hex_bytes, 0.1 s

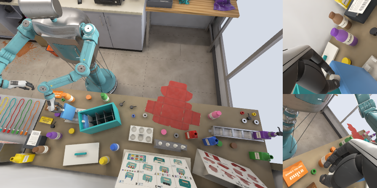R -904 944 439, 1 100 1, 97 -1 26, 16, tips 15 31 124, 21 62 125, 4 62 125. L -646 1004 278, 32 95 -3, 13 -1 99, 3, tips 15 -33 124, 16 -60 125, 7 -44 68. Base. Camera 1205, -1 93 38, 100 1 0

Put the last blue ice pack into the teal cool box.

800800800800800800D3F8008008008008008008008008007BA7FB7237F07FF7F0FFF8067D97E680882D7E68007FF7F4800800800
